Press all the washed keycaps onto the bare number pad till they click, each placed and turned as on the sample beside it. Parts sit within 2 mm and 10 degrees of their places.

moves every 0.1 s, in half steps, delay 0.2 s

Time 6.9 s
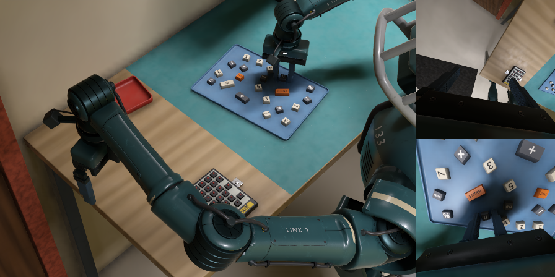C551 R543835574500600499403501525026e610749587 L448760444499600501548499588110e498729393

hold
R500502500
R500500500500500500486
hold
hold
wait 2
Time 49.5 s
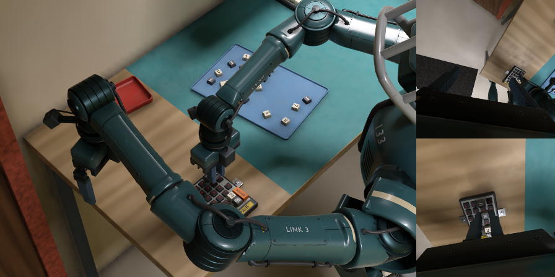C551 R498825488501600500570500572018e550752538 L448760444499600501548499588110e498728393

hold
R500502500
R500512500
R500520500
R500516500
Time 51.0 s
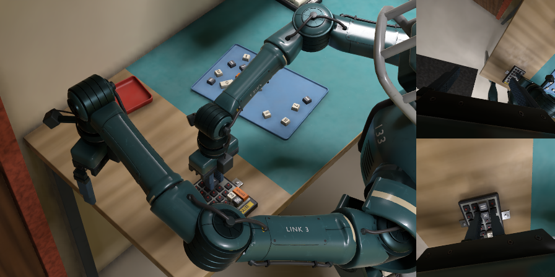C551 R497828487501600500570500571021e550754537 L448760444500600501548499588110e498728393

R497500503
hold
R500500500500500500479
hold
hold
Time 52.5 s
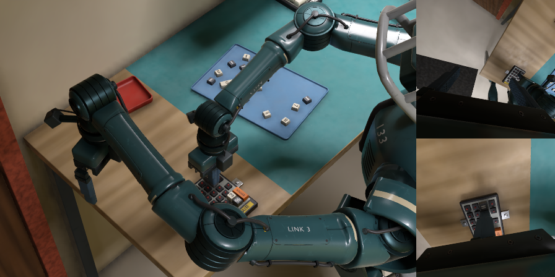C551 R497827488500600500571500571000e550753537 L449759444499600501548499588110e498728393

R502490502500500500523
R502478509
R504470519500502500500
R507476536500504500500
R509482551500504500500e522478542
R514484568500506500500
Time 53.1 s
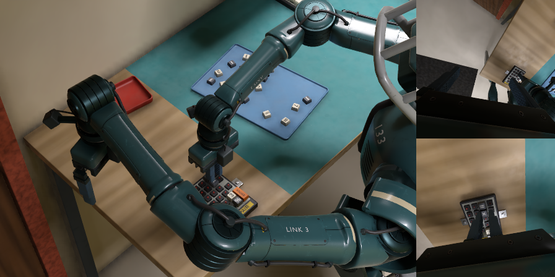C551 R498823491500600500571500570023e552750541 L448760444499600501548499588110e498728393

R517486581500506500500
R521492594500506500500
R521494603500508500500
R523496611500510500500
R524498616500510498500
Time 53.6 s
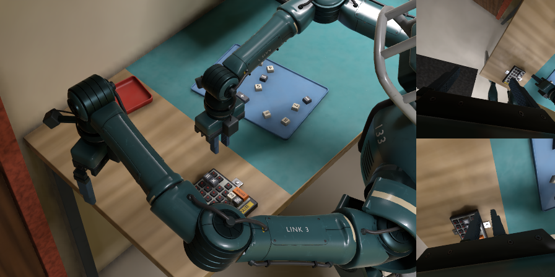C551 R501819509500600500574500567023e559747554 L448760444500600501548499588110e498728393

R525502620500508498500
R525506620500508500500
R526510618502510500500
R526510618502510498500
R525512614500508498500e545504530
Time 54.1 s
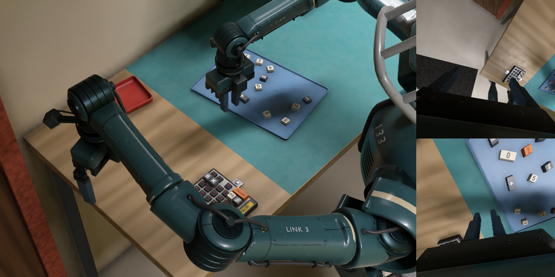C551 R508820544500600499580500559023e577748573 L448760444500600501548499588110e498728393

R522514605500508500500
R520516596500508500500
R520520588500508500500
R515526573502506500500
R512530558502504500500
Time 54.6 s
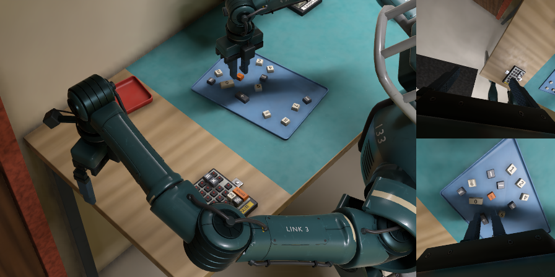C551 R514823570501600499585500553023e586750579 L448760444499600501548499588110e498728393

R510526541500504500500
R507518526
R501508513
hold
hold
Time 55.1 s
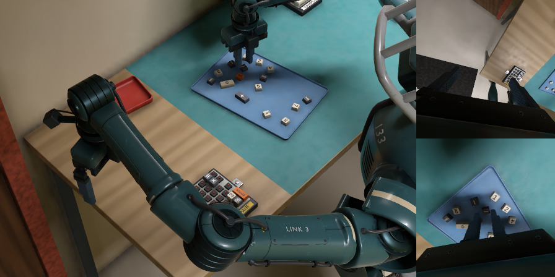C551 R517829584500600499587500550023e589754580 L448760444500600501548499588110e498728393

hold
R500512500
R500524500
R500526500
R498518500
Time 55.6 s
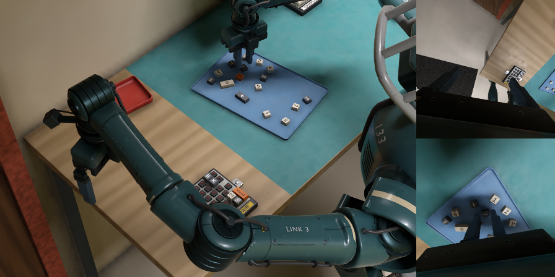C551 R517831585500600499587500550023e589754580 L448760444499600501548499588110e498728393

R500510500
R500504500
hold
R500502500500500500489
hold
hold
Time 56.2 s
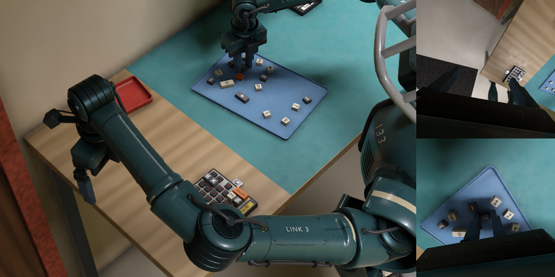C551 R517835585500600499587500550023e588756580 L448760444499600501548499588110e498728393

hold
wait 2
R500490500
R500478498
R498470491500496500500
R494472478500490500500
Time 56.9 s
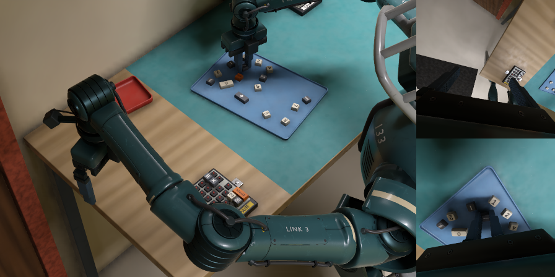C551 R517832585500600499587500550018e588755580 L448760444500600501548499588110e498728393

R490474463500480500500
R487476446500470500500
R483476429500462500500
R479476416500456500500e473480484
R475480405500450500500
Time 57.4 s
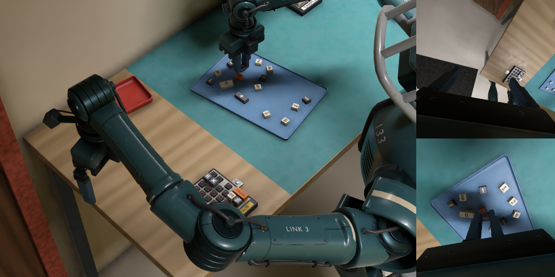C551 R515826575500600500576500565018e587753580 L448760444500600501548499588110e498728393

R474482394500446500500
R471486385500440500500
R471488379500438500500
R471490377498436500500
R470492375498434500500
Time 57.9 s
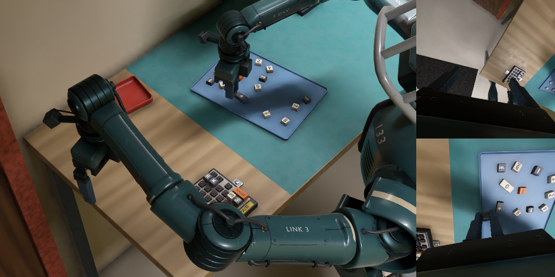C551 R507821544500600500530500595018e575749571 L448760444499600501548499588110e498728393

R470494375500434500500
R471498377500438500500
R472500383500440500500
R475502390500442500500
R477506399498448502500
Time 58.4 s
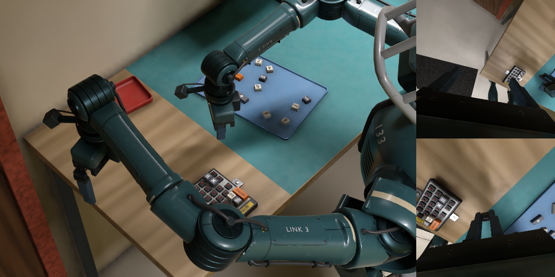C551 R500820514501600500476500597018e561750558 L448760444499600501548499588110e498728393

R479510409498454502500
R481512424500460502500
R485516437500466500500
R489520457500478500500
R493522474500486502500
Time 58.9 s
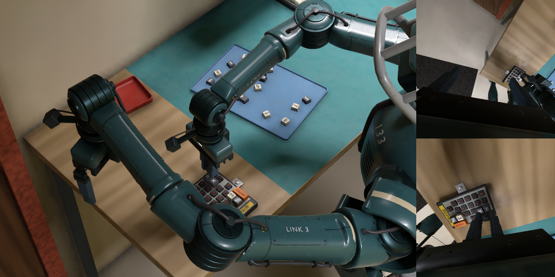C551 R494822489501600500436500577018e551753539 L448760444499600501548499588110e498728393

R497514487
hold
R500500500
hold
R500502502
R500512502
R500520500
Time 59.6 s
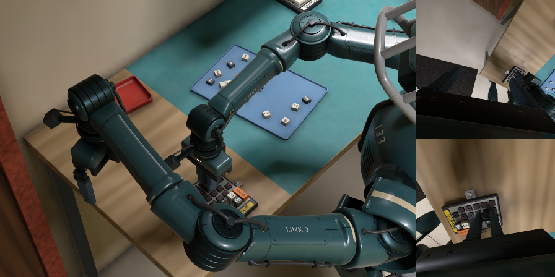C551 R493825484500600500429500571018e548756533 L448760444500600501548499588110e498728393

R500516498
R500508500
hold
hold
R500500500500500500510
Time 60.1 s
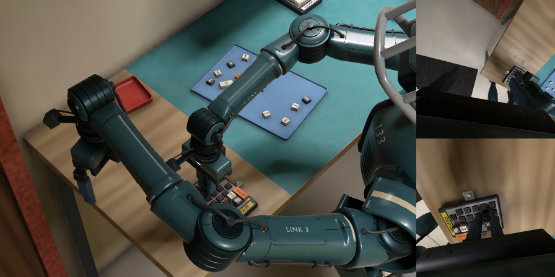C551 R493829484500600500429500571018e548758532 L448760444500600501548499588110e498728393

R500500500500500500503
hold
R500490500
R500482500
R502484500
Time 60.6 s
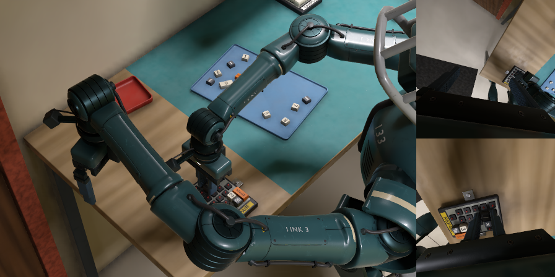C551 R493829484500600500429500571021e548758532 L448760444500600501548499588110e498728393

R503494503
hold
hold
R500500502500500498479
hold
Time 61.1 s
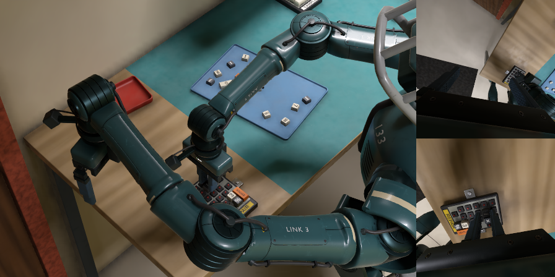C551 R494826484500600500429500571021e549756533 L448760444500600501548499588110e498728393

R500500500500500500500
hold
hold
R500500500
R500502500
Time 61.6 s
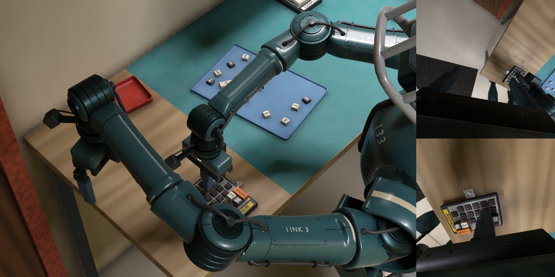C551 R494826485501600500429500571000e549756533 L448760444500600501548499588110e498728393

R500508500
R500514500
R500518500
R500524500
R500526500
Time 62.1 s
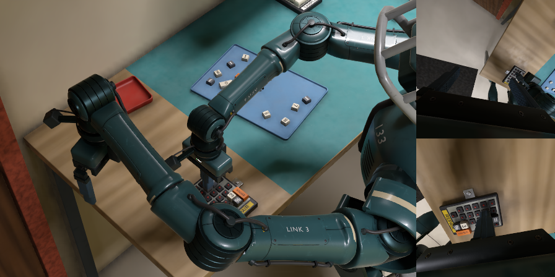C551 R494827485500600500429500571000e549757533 L449759444499600501548499588110e498728393

hold
hold
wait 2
R500506500
R500490502500500500523
R502476511500502500500
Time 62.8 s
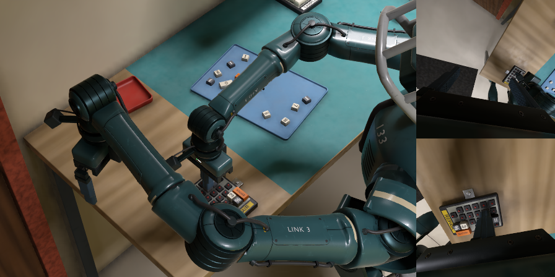C551 R494827485500600500429500571000e549757533 L449760444499600501548499588110e498728393

R505468524500504500500e509472522
R507472544500506500500
R508478565500510500500
R512484586500516500500
R513488599500518500500
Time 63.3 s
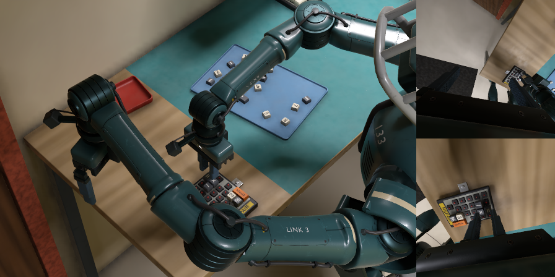C551 R494821492500600500432500573023e550752538 L448760444500600501548499588110e498728393

R517492612500518500500
R517496620500520500500
R518502627500522498500
R517506629500522498500
R518508627500522500500
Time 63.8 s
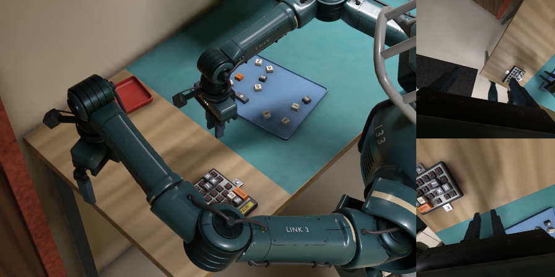C551 R498819521500600500446500584023e561750557 L448760444500600501548499588110e498728393

R518512625500522500500
R518516614500520500500
R516520606500518500500
R513522591500516500500
R510526576500512498500
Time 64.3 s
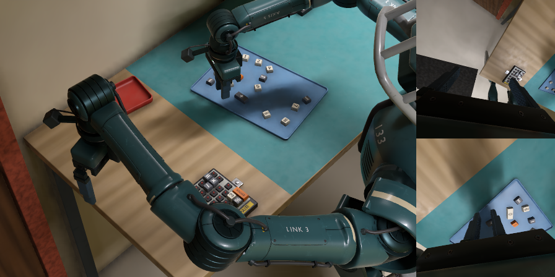C551 R503822554500600499464501593023e574752571 L448760444500600501548499588110e498728393

R509530553502508498500
R505528534502506500500
R501518515
R501506504
hold
